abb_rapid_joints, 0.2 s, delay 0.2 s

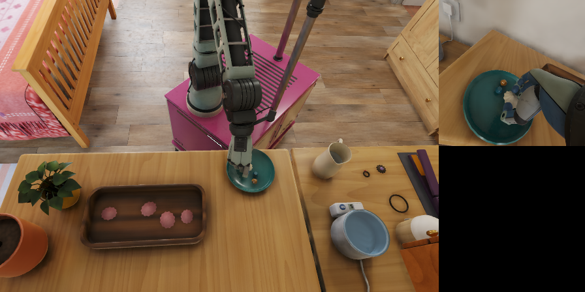R joints -63 -2 -8 120 -10 23 36, 558 367 23, -13 22 -97, 86 51 0, 14, tips 14 20 90, 14 57 92, 5 36 58, -9 34 51, -18 34 46. Camera 872 475 662, -42 -29 -86, -66 75 7
MoveAbsJ [-62.7,-2.4,-7.8,120.1,-9.6,23.4,36.4], vmax, fine, tool0;
g_MoveTo 14.3;
Set_thumb [14.1,19.9,90.4];
Set_index [14.2,57.1,91.7];
Set_middle [5.1,36.4,57.9];
Set_ring [-8.7,34.4,51.4];
Set_little [-18.3,34.0,46.2];

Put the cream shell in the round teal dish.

MoveAbsJ [-62.7,-2.3,-7.7,120.2,-9.8,23.2,36.7], vmax, fine, tool0;
g_MoveTo 12.2;
Set_thumb [13.7,20.3,90.0];
Set_index [14.3,55.0,90.9];
Set_middle [5.1,36.4,57.8];
Set_ring [-8.8,34.5,51.3];
Set_little [-18.0,34.1,46.2];
